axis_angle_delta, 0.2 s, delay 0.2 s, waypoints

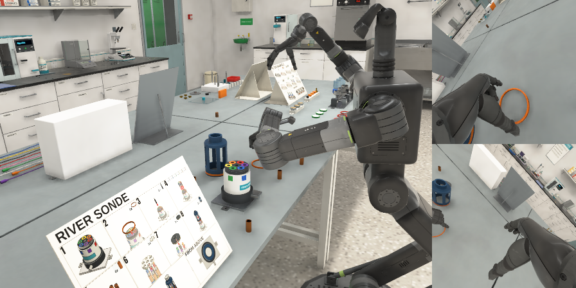R 383 -442 384, 0 0 -100, 100 0 0, 96, tips 15 -12 123, 21 106 124, 4 106 125, -13 107 122, -28 104 102. L 428 -187 45, 0 1 -100, -57 82 1, 72, tips 15 12 123, 15 -106 124, 6 -44 74, -10 -40 66, -21 -39 60. Base. Camera 199 1235 626, 28 -90 -34, -96 -28 -3

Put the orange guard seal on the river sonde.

right position: 0.0 0.0 0.0; rotation: -0.97 -0.12 -0.19 0.3
left position: 0.1 0.1 -0.5; rotation: -0.40 -0.26 0.88 0.6; gripper: 7.1; thumb: 0.0 0.0 0.0; index: 0.0 0.0 0.0; middle: 0.0 0.0 0.0; ring: 0.0 0.0 0.0; little: 0.0 0.0 0.1
base: 0.0 0.1 0.0
